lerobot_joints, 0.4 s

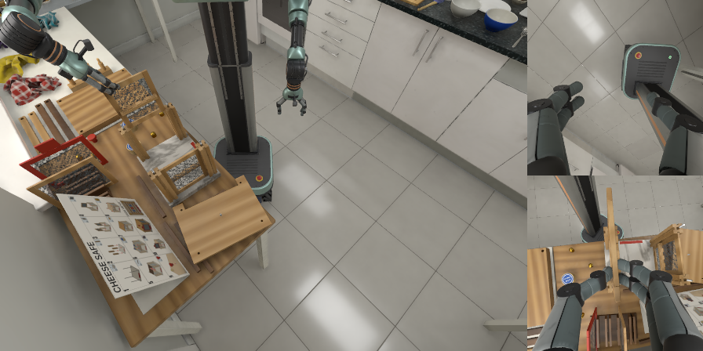R joints -6 72 119 99 -92 -9, 332 -325 1179, -22 42 -88, 80 59 9, 1, tips 0 -9 145, 12 9 146, -12 9 147. L joints -48 12 108 10 -59 94, 113 289 830, 1 0 -100, 0 -100 0, 90, tips 0 54 145, 12 -53 147, -12 -53 147. Torso joints 933. Base. Camera 1003 168 1734, -51 -1 -86, 1 100 -2
{"right_j1.pos": -6.4, "right_j2.pos": 71.8, "right_j3.pos": 118.7, "right_j4.pos": 99.3, "right_j5.pos": -92.5, "right_j6.pos": -9.2, "right_grip.pos": 1, "right_thumb_x.pos": 0.0, "right_thumb_y.pos": -9.5, "right_thumb_z.pos": 144.9, "right_index_x.pos": 11.5, "right_index_y.pos": 9.2, "right_index_z.pos": 146.1, "right_middle_x.pos": -11.5, "right_middle_y.pos": 8.8, "right_middle_z.pos": 146.5, "left_j1.pos": -48.3, "left_j2.pos": 12.1, "left_j3.pos": 107.8, "left_j4.pos": 9.6, "left_j5.pos": -58.8, "left_j6.pos": 94.1, "left_grip.pos": 71, "left_thumb_x.pos": 0.0, "left_thumb_y.pos": 54.2, "left_thumb_z.pos": 145.3, "left_index_x.pos": 11.5, "left_index_y.pos": -53.0, "left_index_z.pos": 147.0, "left_middle_x.pos": -11.5, "left_middle_y.pos": -53.0, "left_middle_z.pos": 147.0, "t1.pos": 932.7, "forward.pos": 0.0, "left.pos": 0.0, "turn_left.pos": 0.0}

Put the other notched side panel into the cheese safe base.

{"right_j1.pos": -7.2, "right_j2.pos": 67.8, "right_j3.pos": 117.7, "right_j4.pos": 95.5, "right_j5.pos": -93.9, "right_j6.pos": -10.3, "right_grip.pos": 0, "right_thumb_x.pos": 0.0, "right_thumb_y.pos": 13.5, "right_thumb_z.pos": 132.9, "right_index_x.pos": 11.5, "right_index_y.pos": -9.1, "right_index_z.pos": 136.7, "right_middle_x.pos": -11.5, "right_middle_y.pos": -12.2, "right_middle_z.pos": 136.5, "left_j1.pos": -48.3, "left_j2.pos": 12.0, "left_j3.pos": 107.8, "left_j4.pos": 9.6, "left_j5.pos": -58.8, "left_j6.pos": 94.1, "left_grip.pos": 71, "left_thumb_x.pos": 0.0, "left_thumb_y.pos": 54.1, "left_thumb_z.pos": 146.1, "left_index_x.pos": 11.5, "left_index_y.pos": -53.3, "left_index_z.pos": 146.9, "left_middle_x.pos": -11.5, "left_middle_y.pos": -53.3, "left_middle_z.pos": 146.9, "t1.pos": 932.7, "forward.pos": -0.1, "left.pos": 0.2, "turn_left.pos": 0.0}
